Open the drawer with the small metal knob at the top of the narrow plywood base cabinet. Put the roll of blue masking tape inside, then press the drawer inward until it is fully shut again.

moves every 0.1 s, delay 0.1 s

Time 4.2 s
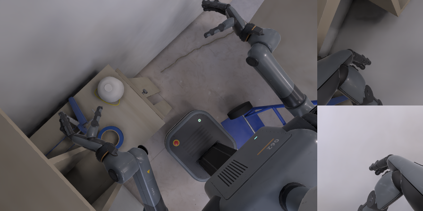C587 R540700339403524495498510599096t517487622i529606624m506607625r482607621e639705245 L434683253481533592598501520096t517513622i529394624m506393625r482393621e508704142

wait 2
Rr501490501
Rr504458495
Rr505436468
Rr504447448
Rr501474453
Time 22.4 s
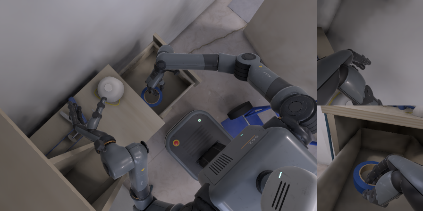C587 R497797284526588460417500445011t517533623i525560625m506560625r487542556e583719300 L439683261496527596593467513096t517513622i529394623m506393625r482393621e486729161

R486528489501503500500
R489522492500503500500
R493517496
R497514498
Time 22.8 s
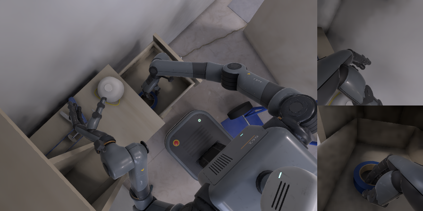C587 R491808280525588459414500448011t517533623i525560625m506560625r487542556e570720291 L439683261496527596593467513096t517513622i529394623m506393625r482393621e486729161

R499511500
R500509500
hold
R500501500501500500500
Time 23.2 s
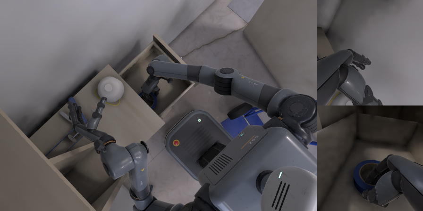C587 R491813280524588459414500448011t516533623i525560624m506560625r487542556e563718286 L439683261496527596593467513096t517513622i529394623m506393625r482393621e486729161

hold
hold
Rt502518494i499491497m500490496r500501500
R500499500t501506498i500497499m500496498r500501500
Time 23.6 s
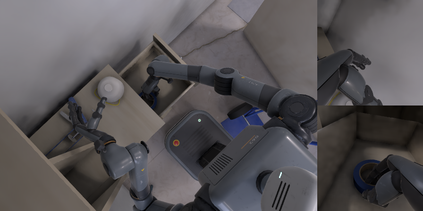C587 R491813280524588460414500448011t516533623i525560624m506560625r487542556e563718286 L439683261496527596593467513096t517513622i529394623m506393625r482393621e486729161

Rt500499500i500501500m500501500r500499500
Rt500499500i500502500r500499500
R500500500t500499500i500502500m500502500
R500498500t500499500i500502500m500502500
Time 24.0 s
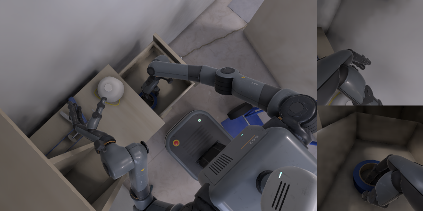C587 R491813280524588460414500448015t516530624i525562625m506562625r487542556e563719286 L439683261496527596593467513096t517513622i529394623m506393625r482393621e486729161

R500487501t500495500i501506500m500506500r500500502
R502474502t501490500i501510500m500511500r500499505
R508462506i501509500r500498506e540501529
R514455511m500506500r500498506e542495531
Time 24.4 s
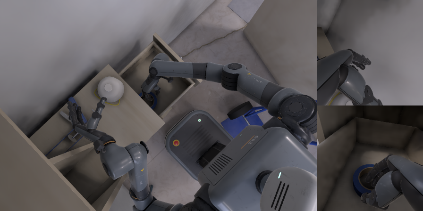C587 R491805280524589460414500448029t517524624i526569625m506570625r487541559e571720291 L439683261496527596593467513096t517513622i529394623m506393625r482393621e486729161

R518453515t500498500r500500505e540492528
R520453518499501500500r500500504e537489524
R523455521498502501500e536487521
R526459523497503501500
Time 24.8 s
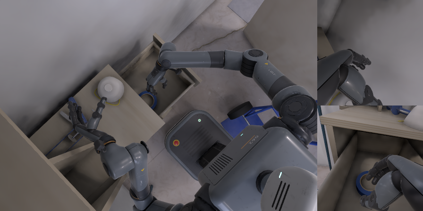C587 R499785288523589460414500449036t517520624i526573625m506573625r487540566e589717304 L439683261496527596593467513096t517513622i529394623m506393625r482393621e486729161

R530465528496506501500
R534472532495509502500
R537482536493511503500
R539489538492513503500
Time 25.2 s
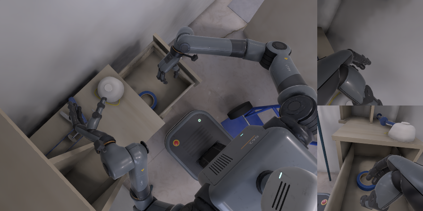C587 R513771300516587453409495459036t517520624i526573625m506573625r487540566e607712309 L439683261496527596593467513096t517513622i529394623m506393625r482393621e486729161

R540494539491515504500
R541497539491515504500
R541499539492515504500e531493494
R541501538492515504500e526494494
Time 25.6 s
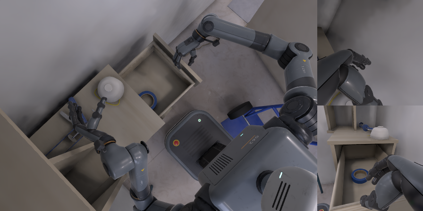C587 R530768316499581441403485482036t517520624i526573625m506573625r487540566e624709308 L439683261496527596593467513096t517513622i529394623m506393625r482393621e486729161

R537510535492515504500e517501492
R531523529493513503500
R517537515495508502500
R502544502
